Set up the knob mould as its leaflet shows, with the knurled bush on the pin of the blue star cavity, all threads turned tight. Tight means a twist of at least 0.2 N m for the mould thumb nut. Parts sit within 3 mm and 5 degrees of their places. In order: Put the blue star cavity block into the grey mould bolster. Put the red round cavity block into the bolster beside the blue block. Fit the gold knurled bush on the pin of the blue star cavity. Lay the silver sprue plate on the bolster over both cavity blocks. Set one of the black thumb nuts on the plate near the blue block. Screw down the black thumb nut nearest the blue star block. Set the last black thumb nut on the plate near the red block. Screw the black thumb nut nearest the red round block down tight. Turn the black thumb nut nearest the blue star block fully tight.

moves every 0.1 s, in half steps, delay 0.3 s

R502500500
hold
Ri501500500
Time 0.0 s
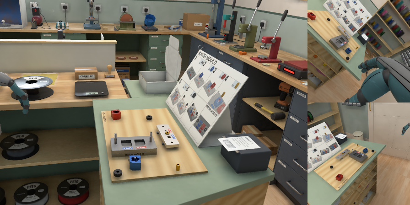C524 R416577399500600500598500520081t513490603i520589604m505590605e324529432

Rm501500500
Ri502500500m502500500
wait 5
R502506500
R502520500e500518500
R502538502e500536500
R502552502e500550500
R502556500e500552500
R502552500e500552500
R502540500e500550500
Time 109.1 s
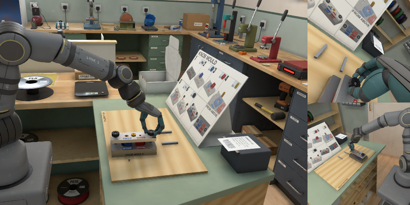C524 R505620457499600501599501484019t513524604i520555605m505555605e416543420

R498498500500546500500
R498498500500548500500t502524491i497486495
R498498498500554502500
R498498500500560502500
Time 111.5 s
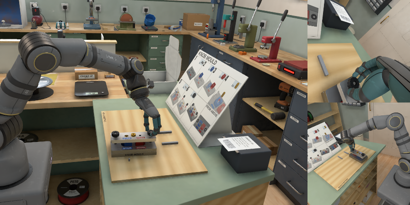C524 R504619457500600501567501425023t512521605i521557606m505557605e430550426

R502498500500412498500i499498500
R502498502502444498500t500501500i499498500m501500500
R502498502502474498500t500512496i499492498m500495498
R502498500502504500500t501524491i498486496m500489495
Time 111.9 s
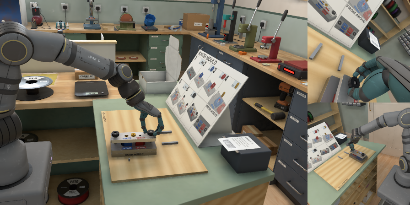C524 R504620457499600500599501487022t513523605i521558606m505557605e416543421

R502500498500524500500t503531486i498484494m499485493
R502498498500540502500t502524490i498488496m500489495
R502498498500550500500t502521492i498490497m500490496
R502498498500558500500
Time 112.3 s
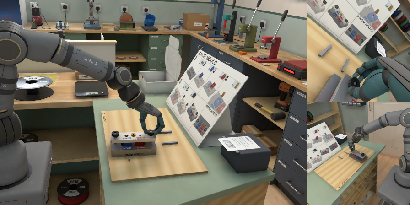C524 R504620457500600501600500501019t513525604i520556605m505556605e414543419

R500500498500560500500t504522492m499489496
R500500498500560500500t505525490i498489496m499488495
R500500498500560500500t506527489i498487496m499486495
R499500496500560500500t506528488m499486494
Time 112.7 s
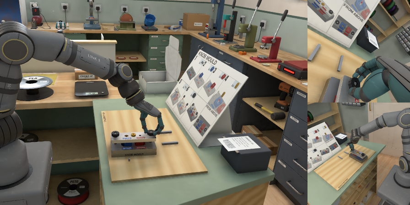C524 R504620457500600501597500476019t511525604i520555605m506556605e416543422

R499500496500560502500e549524508
R499500496500560502500t507527489
R499500496500562502500
R497498496498562502500t509525490i497489496m500487495
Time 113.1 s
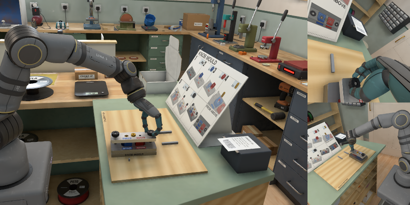C524 R504620458501600501580500440018t509525604i521555605m505557605e423546424

R497500496498560502500
R497500496500552502500t510523491m500488495
R498498498500542500500t510522492i497490497m500489496
R500498498500528500500t511522492
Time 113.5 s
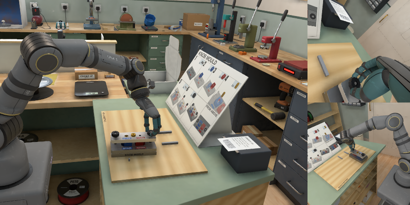C524 R505620458500600501557500418017t508526604i521554605m504556605e431550427

Rm500491497
Rt512521492
hold
Rt512520493m500492497
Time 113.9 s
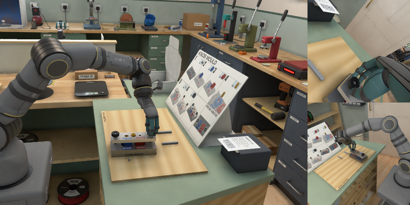C524 R504620457500600500534500406017t508526604i521555605m504555604e436554430

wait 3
Rt513519493
hold
Rm500493497
R502498498t513520493
hold
hold
R502498498500496500500t507511497i498494498m500496498
R502498498500492500500t499500500i500500501m500500501
R502498500500482500500t500499500i500501500m500501500
R504498499500474500500t500499500i500502500m500502500
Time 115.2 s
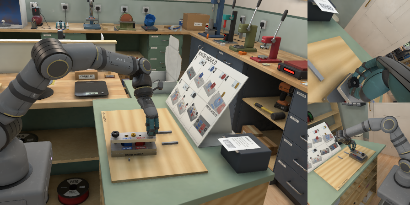C524 R504620457500600500532500405018t510525604i521556605m504555605e436554430

R504500501500460500500t501499499i500502499m500502499
R504500499500452500500t501498500i500503500m500503500e473480477
R500498500500454500500t503494500i500504500m500506500
R500498498500462500500t505499501i499497500m501499501
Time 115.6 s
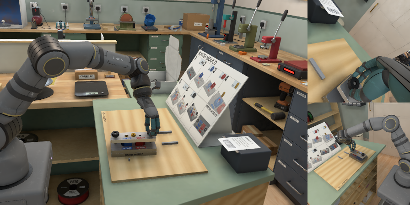C524 R505619457500600500543500410022t508522604i521558606m504557605e435553429

R500500500500476500500i499494500m501496501
R500500500t502501500m501496500
Ri500495500m500495500
Rt501512497i499495498m500495498
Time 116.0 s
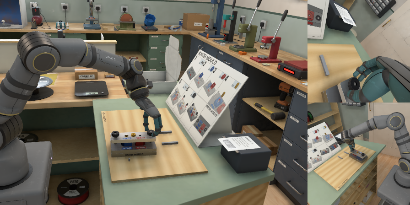C524 R505619457500600500565500424028t512519604i521559605m505559605e430550426

Rt502524492i498490496m500490495
Rt503531487i497485494m499486493
Rt503529488
Rm500485494
R500498498500510500500
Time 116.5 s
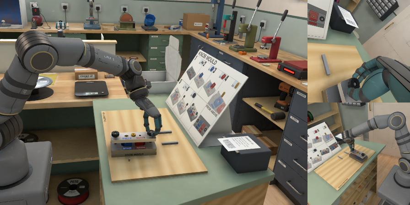C524 R505619457500600500567500426019t513523604i520555605m505555605e429549425

R500498498500522500500
R502498500500532500500
R502498498500534500500
R502498498500536500500
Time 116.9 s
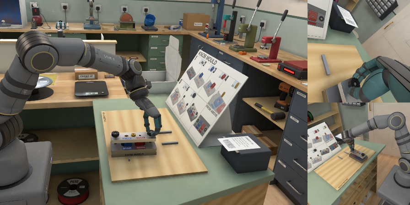C524 R505619457500600500565500424018t513524604i520555605m506555605e429549425

R500498498500536500500t505526489i498487495m498486493
R500500498500536500500t506525490i498488496m498486494
R499498496500534500500t507524491i499489496
R497498496t509523491m499487494
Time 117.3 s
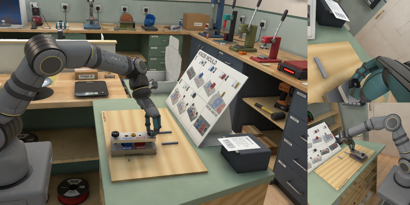C524 R505619457500600500548500413018t510524604i520553605m506556605e433552428

R497498496500512502500i498490497
Rt510523492
Rt510522492i497491497m500487495
Rt511522492
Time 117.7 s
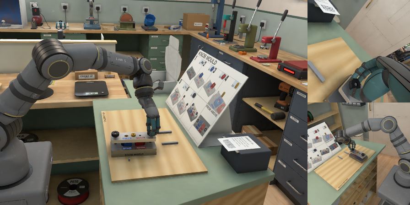C524 R505619457500600500533500406018t508524603i521553604m505556605e436555430

Rt509517495i498493498m500491497
Rt503506499i499498499m499497499
Rt499500500i500501500m499500500
Rt500499500i500501500m499501500
R500498498t500499500i500501500m500502500
Rt501498500i500502500m500503500
Rt501494500i500506500m500506500
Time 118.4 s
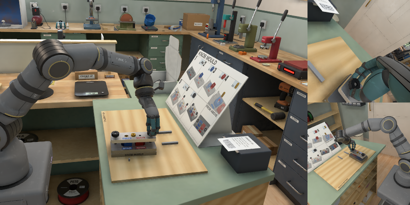C524 R505619457500600500532500405020t508523604i521554605m505557605e437555430

Rt503493500i499508500
Rt504496500i499505500m500502500
hold
hold
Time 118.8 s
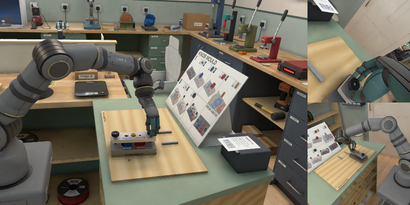C524 R505619457500600500532500405029t508519604i521559605m505561605e437555430

hold
R500494500t501500501m501500500
R498480498500494500500
R493464497502486498500
R480464494502466498500
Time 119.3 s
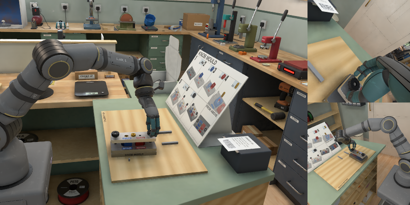C524 R505619457499600500532500405034t512516604i520562605m505562605e437555430

R468472492500444500500e426450470
R457484490500420500500
R449492490500406500500
R443498489500398500500
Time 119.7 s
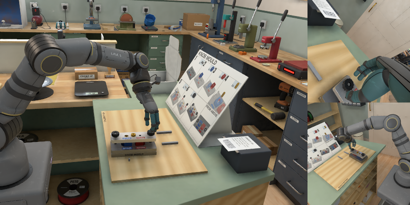C524 R503614457500600501543501410034t512516605i520562605m506562605e433552429

R441502490498394500500
R443504489498394500500
R448498486500394498500
R450492488501396496500
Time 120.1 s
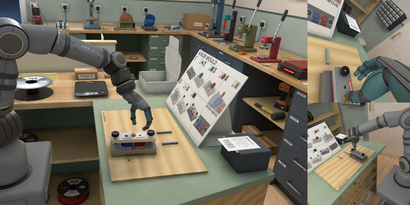C524 R494613455499600501585501447034t512516605i520562605m506562605e411542426

R450492488503398495500
R451496490502402498500
R455500489500408498500
R465504491500426500500
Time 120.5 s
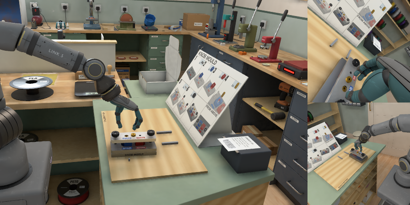C524 R484613453499600500600501507034t512516605i520562605m506562605e388540432

R476508493500448500500
R487508497500470500500
hold
hold
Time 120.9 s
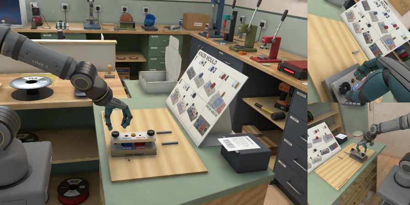C524 R477613452500600500586500551034t512516605i520562605m506562605e383541423

hold
hold
R502510500
R500522500498500502500t500504500i500498500m500497500
R500530500t500506500i500492500m500495500
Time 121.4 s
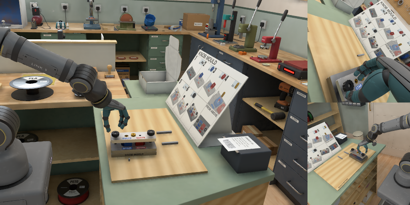C524 R475614452500600501578499562034t512516605i520562605m506562605e384541421

R502528500t500506500i500491500m500495500
R502520500t500506500i500495500m500494500
R502510500500504500500t500505500i500501500m500494500
R502504500500520500500t501508498i499496499m499496499
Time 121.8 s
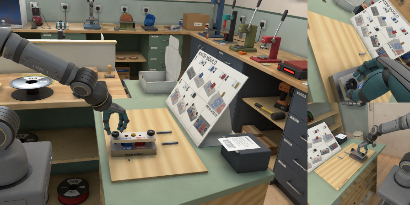C524 R475618452499600500578500562026t513520605i520558605m506559605e385540421

R502502498500540500500t502520493i498489497m499492496
R502502498500564500500t503529487i498484495m499487493
R502502498500582500500t503524490i498487496m500489495
R502502498500594498500t503519493i498489497m500491496
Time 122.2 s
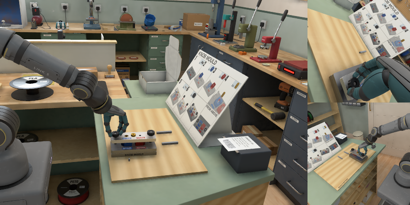C524 R475619452499600500582501557020t512523605i520556605m505556606e386540421

R502502498500598500500
R502502500500598500500t504522492i497487496m499489496
R500502500500596500500t504524490i497486495m499488495e496522589
R500502498500586500500t505527488i497485494m499487494e508518566
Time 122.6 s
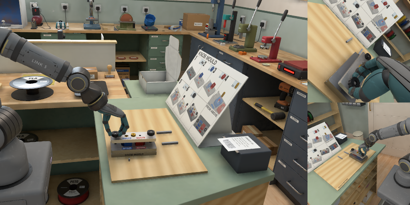C524 R475620452500600500599501513019t512525604i521555605m506556605e380542429

R500500498500572500500t504524490i498487495m500489495
R500500498500558500500t505525490i497486495m500488495
R500500498500550500500t505527488i497485495m499487495
R500500498502550500500t505528488
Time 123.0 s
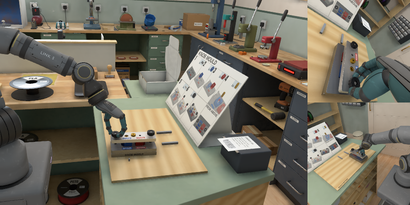C524 R475620452500600499591500460018t512525604i521555605m505556605e377545445

R500500498502556500500t505527488
R502500498502562500500e527522554
R502500498500564502500
R500500498500564502500t505526489m501489495
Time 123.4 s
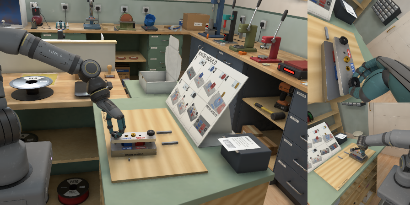C524 R475620452500600499577499436018t512525604i520555605m504555605e380547452

R500500498502564502500
R500500498502564500500t505525489i497486495
R500500498502564500500
R500500498500556500500t505525490
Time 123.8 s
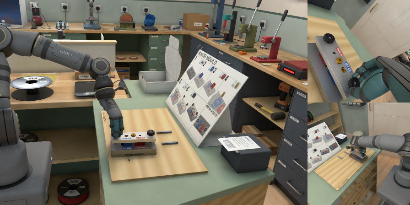C524 R475620452500600499549499413018t512525604i520555605m504555605e385551461

R500500498500546502500t506525490i498487496
R500498498502528502500t507526489
Rt507527489i498487495
R498498498502504500500
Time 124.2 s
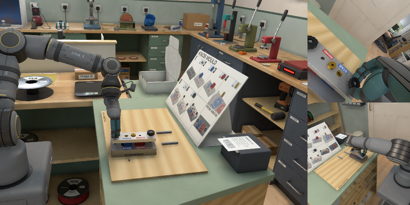C524 R475620452500600499510499401018t510524604i520555605m506555605e392556469

Rt507526490i497487496
hold
Rt506520493i498491497m499492497
R500500498502496500500t502507498i499497499m500497499
R500498498502490500500t500499500i500500499m500501500
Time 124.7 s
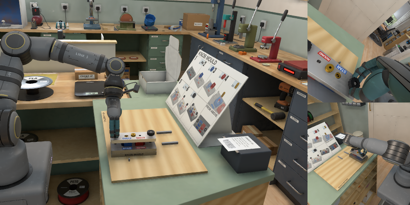C524 R475620452500600499501499400018t510524604i521554605m506555605e395558470

R502498500502482502500t500499500i500501500m500501500
R504498499502472502500t500499500i500502500m500502500
R504498499502460500500t500499500i500502500m500503500
R502498500500452500500t500495500i500505500m500505500
R500498500500452500500t502495500
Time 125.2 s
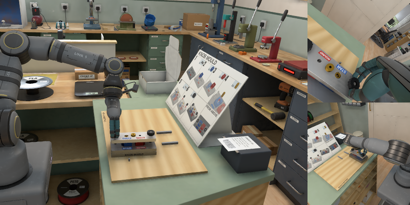C524 R475620452500600499506499400022t510521604i521556605m506556605e394558470

R500500500500460500500t503503501i499498501m500497501
R502500500500474500500t502505500
Rt501506500m500495500
Rt500506500i500495500m500495500
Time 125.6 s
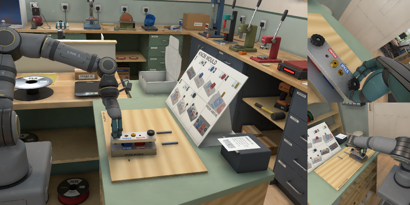C524 R475619452499600499531500405030t511518604i521560605m506561605e389554465

Rt501511497i499494498m499494498
Rt502522492i499489496m499489495
R502500500500502500500t504530486i498485494m499485492
R502498498500512500500t503529487i498486495m499486493
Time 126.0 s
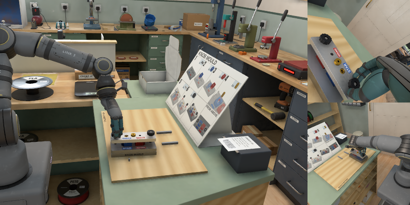C524 R475619452500600499542500409021t512522605i520556606m506556606e387553463

R502498498500524500500t503530487i497485495m499485493
R502498498502532500500
R502498498502534500500
R499498496500536500500t506528488i498487495m501486494
R499498496500536500500t506526490i498488496m501487495
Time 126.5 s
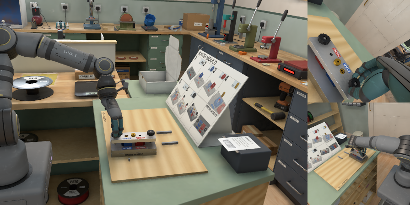C524 R475620452500600499537499407018t512524604i520554605m504555605e388554465

R499498496500536500500t507524491i498489496m501488495
R499498496500534500500t507522492i498490497
R500500498500524502500t508521493i499491497m499489495
Rt508520494i499492498m499489496
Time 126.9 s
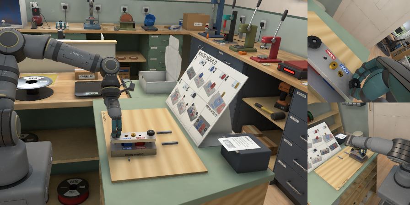C524 R475620452500600500519500402018t509524604i520553605m505555605e392556469

Rt508519494
Rt508518494i498493498m499490496
hold
R500498498t506513496i498495498m499492497
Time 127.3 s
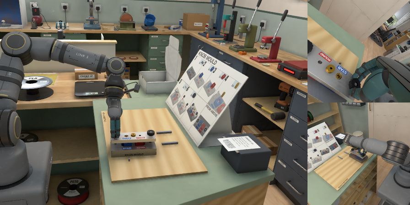C524 R475620452499600500502500400018t509524604i521553605m506556605e396559471

R500498498500496500500t502505499i500498499m500497499
R500498498500492500500t499500500i501500500m501500500
R500498498500482500500t500499500i500501500m500501500
R500498498500472500500t500498500i500502500m500502500
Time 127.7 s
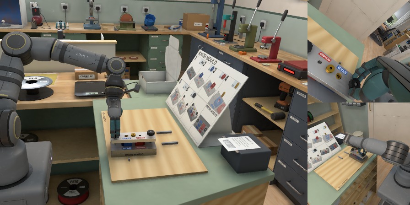C524 R475620452499600500501500400019t510523604i521553605m506556605e396559471

R500500500500460500500t500498500i499503500m500503500e470476472
R500500500500452500500t501495500i500507500m500505500
R502500500500454500500t502496500i499506500m500503500
R502500498500462500500t503504500i499496500m499496500
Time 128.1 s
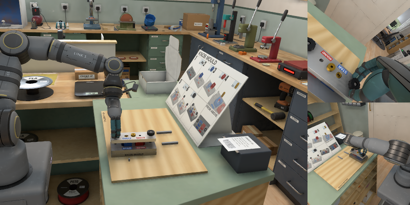C524 R475619452499600500508500400022t510521604i521555605m506558606e394557470

R502500498500476500500i499495500
Ri500495500m499494500
Rt501505500i500496500m500495500
Rt501511498i499494499m500495498
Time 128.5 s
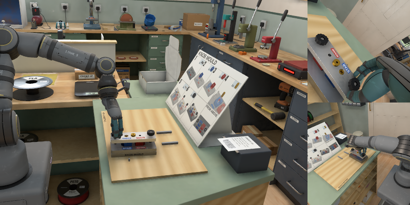C524 R475619452499600499537500407030t511518604i520560605m506561606e388553464

Rt502522492i498489496m500490495
Rt504530486i498485494m499485492
R502498500500512500500t503528488i498486495m499486494
R502498498500522500500t504530487i498484494m499484493
R502498498500532500500
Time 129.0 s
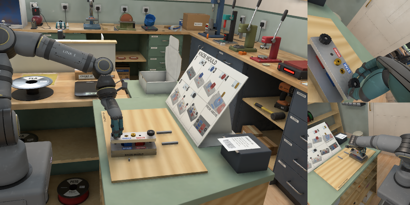C524 R475620452499600499541500409019t512523604i520555605m505556605e387552463

R502498498502534500500i497485495
R502498498500534500500t504527489i497487496m500486494
R500498498500534500500t505525491i497489497m500487495
R500498498500536500500t506522492i497490497m500488495
